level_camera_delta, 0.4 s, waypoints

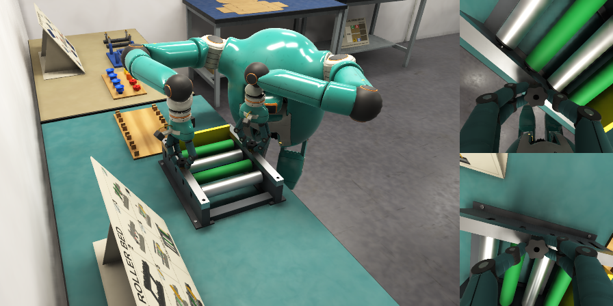R -125 657 917, 0 100 0, -70 0 72, 25, tips 0 -22 145, 12 20 146, -12 19 146. L 83 658 1019, -1 100 0, -91 -1 41, 24, tips 0 22 145, 12 -20 146, -12 -19 146. Base. Camera 765, 1 56 83, 100 -2 0

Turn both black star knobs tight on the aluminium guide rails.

R500500501499603500486t500529486i500478491m500478491 L500500500499603500486t500477491i500518494m500517494 B500500500
